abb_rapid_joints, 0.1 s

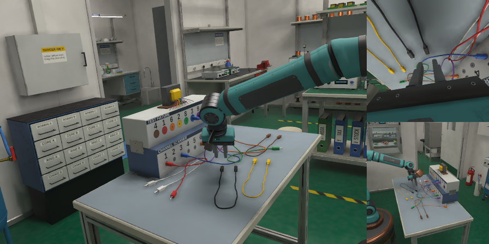R joints -11 -9 121 -30 61 84, 585 -2 72, 24 -41 -88, 87 50 0, 24. Camera -41 804 481, 68 -68 -26, -72 -69 -9
MoveAbsJ [-10.6,-8.9,121.0,-30.4,61.4,84.2], vmax, fine, tool0;
g_MoveTo 23.6;

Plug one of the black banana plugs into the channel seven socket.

MoveAbsJ [-13.7,-8.9,124.2,-42.0,60.0,93.5], vmax, fine, tool0;
